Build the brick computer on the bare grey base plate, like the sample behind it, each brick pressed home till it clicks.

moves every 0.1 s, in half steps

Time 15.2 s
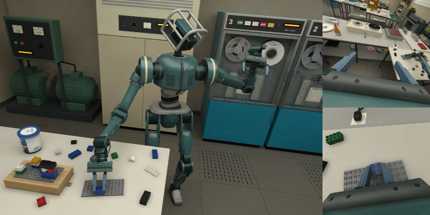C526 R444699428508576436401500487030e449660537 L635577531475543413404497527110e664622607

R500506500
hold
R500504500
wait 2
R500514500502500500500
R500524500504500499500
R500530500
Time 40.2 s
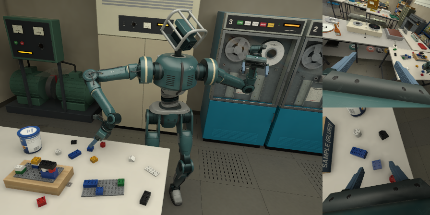C526 R414691508439579504506500600071e404608553 L635577531475543413404497527110e664622607

R500500500
hold
R500500500
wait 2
R486530500500500498481
R474558501
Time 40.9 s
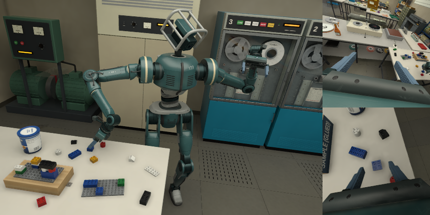C526 R412695508440580504506500600065e404608553 L635577531474543413404497527110e664622607

R474556501
R482536501
R492516501
R498506500
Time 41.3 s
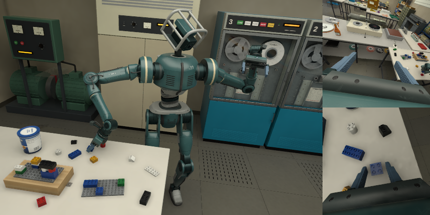C526 R409702508440580504506500600052e405612552 L635577531474543413404497527110e664622607

hold
hold
hold
R500498500500500502460
R500498500500500502460
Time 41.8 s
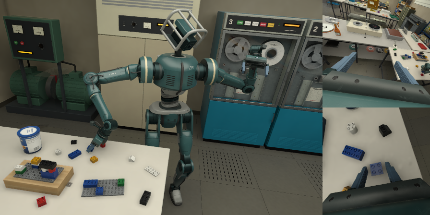C526 R409702508440580504506500600047e405612552 L635577531475543413404497527110e664622607

R500500500500500500460
R500500500500500500462
hold
hold
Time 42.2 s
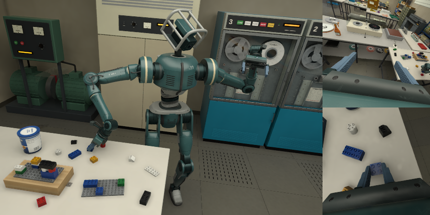C526 R409702508439579504506500600030e405612552 L635577531475543413404497527110e664622607

R503486493500498500500
R509462484500494498500
R517452469500484500500
R525462455500474500500
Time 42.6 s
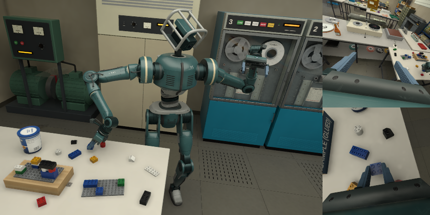C526 R411696505440580500501500600030e405609552 L635577531475543413404497527110e664622607

R529478444500466500500
R532488439500462500500e507512484
R534494439500462500500e507510482
R534496437500462500500e507514484
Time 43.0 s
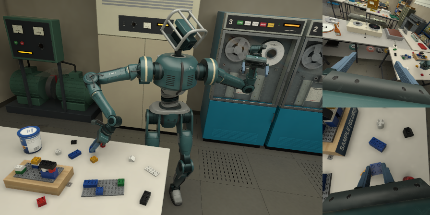C526 R417692494441580487478500597030e406611550 L635577531475543413404497527110e664622607

R534500439500462500500
R534502439500462500500
R534500439500462500500
R534500439500462500500
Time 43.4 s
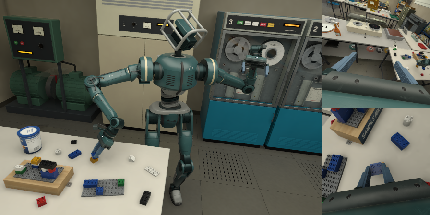C526 R425692479448580469448499586030e408615546 L635577531475543413404497527110e664622607

R534500439498462500500
R536500439498462498500
R536498441500462498500
R536498441500462500500
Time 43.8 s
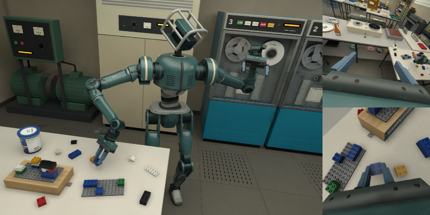C526 R433692466459580456427500568030e410619543 L635577531475543413404497527110e664622607

R536500441500462500500
R536498441500464500500
R537498443500462500500
R539498442500462500500
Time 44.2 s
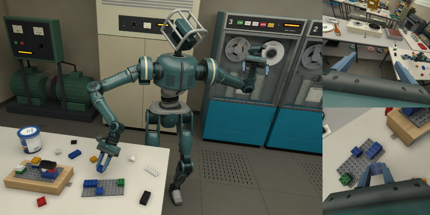C526 R439692455471580447412500548030e413621539 L635577531475543413404497527110e664622607

R537498443500462500500
R537496443500464498500
R537496445500462500500e517502473
R537498445500462500500
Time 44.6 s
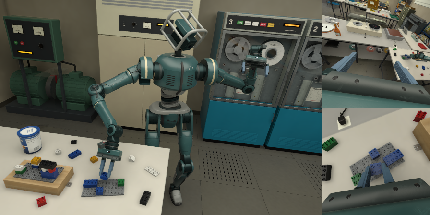C526 R449691441489580441402500519030e417623534 L635577531475543413404497527110e664622607

R537502445500462500500
R535510447500464500500
R529518458498470500500
R518524474498480500500
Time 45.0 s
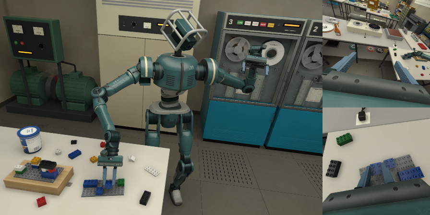C526 R455693431503580440400500495030e422625528 L635577531475543413404497527110e664622607

R508522488500490500500
hold
hold
hold
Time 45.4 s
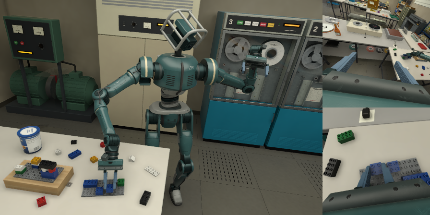C526 R457696429507580440401500489030e424627527 L635577531475543413404497527110e664622607

hold
hold
R498510502500498500500
R499518504
R501520504
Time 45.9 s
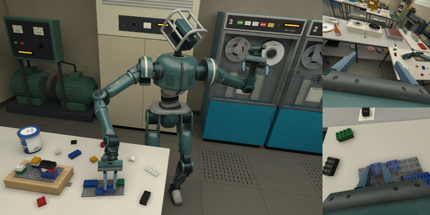C526 R457698429508580440401500488030e424627527 L635577531475543413404497527110e664622607

R500514502
R500508500
hold
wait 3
R500514500502500502500
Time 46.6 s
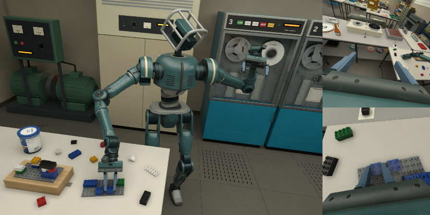C526 R457700429508580440401500488030e425628527 L635577531475543413404497527110e664622607

R500524500504500501500
R500530500
R500530500
R500520500
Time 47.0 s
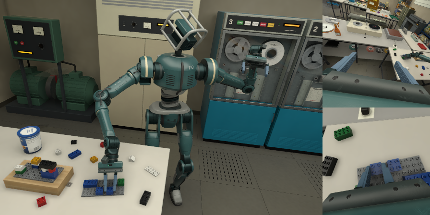C526 R457700429508579440401501488030e426629526 L635577532474542413404497527110e664622607

R498508500502500502500
R500506500
hold
R500506500
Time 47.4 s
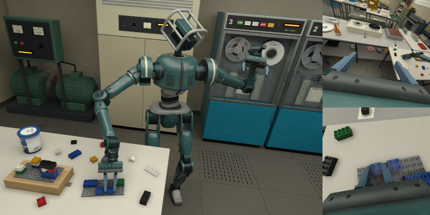C526 R457700429508579440401501488030e425629527 L635577531475543413404497527110e664622607

hold
R500506500502500502510
R500506500502500502509
hold
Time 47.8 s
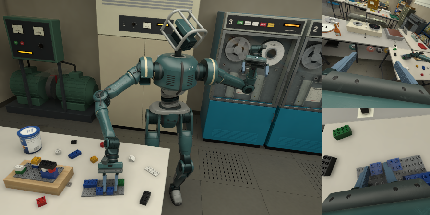C526 R457701429507580440401500488039e425629526 L635577531475543413404497527110e664622607

R500498500
R500494502500498500500
R501472508500496500500
R503450516500492500500
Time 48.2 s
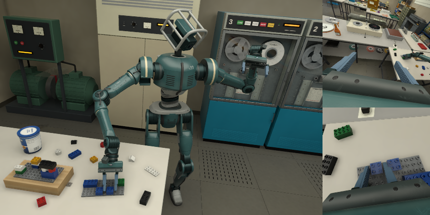C526 R457699430508580441401500486039e424628527 L635577531475543413404497527110e664622607

R507450529498480498500
R511464541500470500500
R513480549500464500500
R515488552500464500500
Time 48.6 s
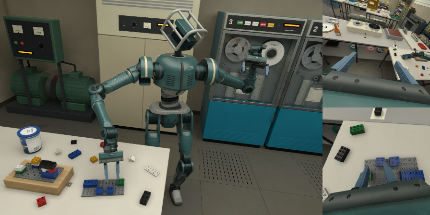C526 R459691437517580442404500471039e417621533 L635577531475543413404497527110e664622607

R516496556500464500500
R516496556500462498500
R514498556500462498500
R514498556500464500500
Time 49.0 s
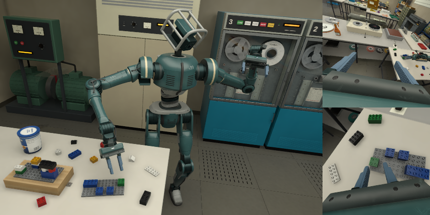C526 R462689450535579450418500443039e411616539 L635577531474543413404497527110e664622607

R514498556500464500500
R514500558500462500500
R514500558500462500500
R514500558500464500500
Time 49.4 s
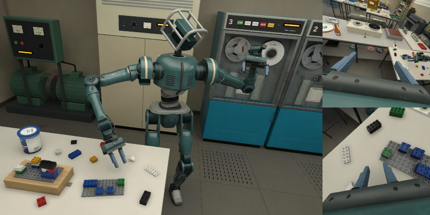C526 R465689461545579459433500426039e408613545 L635577531474543413404497527110e664622607

R514498556500464500500
R512498559500462500500
R512498559502462500500
R510498559500464500500
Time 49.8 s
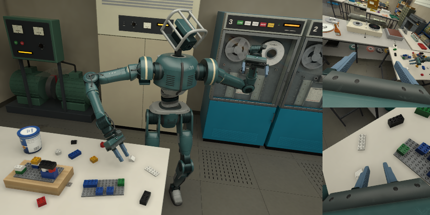C526 R468689475556579475459500409039e406610548 L635577531474543413404497527110e664622607

R512500559500464500500
R510502559500464500500
R509512551500468500500
R508520543502474500500
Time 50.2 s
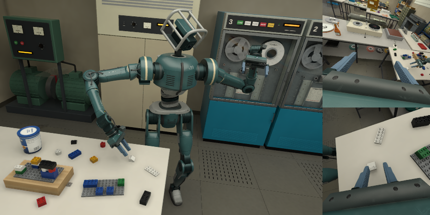C526 R470689486560579488480500402039e405608550 L635577531475543413404497527110e664622607

R505516526502486500500
hold
hold
R500500500
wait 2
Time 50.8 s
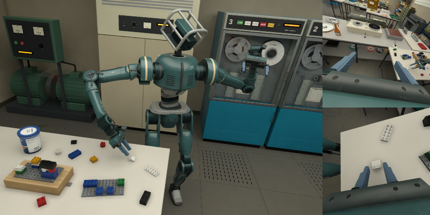C526 R470691491561579493489500401039e405608550 L635577531475543413404497527110e664622607

R516528499500508500513
R530552499500514500500
R530552499500512500500e511526482
R518536497
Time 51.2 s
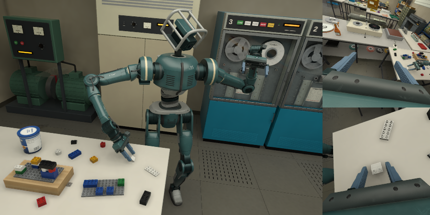C526 R475700490560579489482500402052e407613548 L635577531475543413404497527110e664622607

R508516497
R502506502
hold
hold
hold
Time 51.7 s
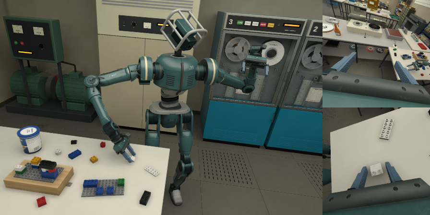C526 R476702490560579489482500402052e408614547 L635577531475543413404497527110e664622607

R498502502500490500460
R498502502500482500460
R498500502500486500460
R500494500500494500460
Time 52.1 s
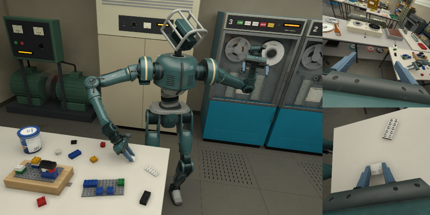C526 R476702491561579494490500400031e408615546 L635577531475543413404497527110e664622607

R499472494500502500467
R500450488500510500500
R498444480500522500500
R497452470500532500500
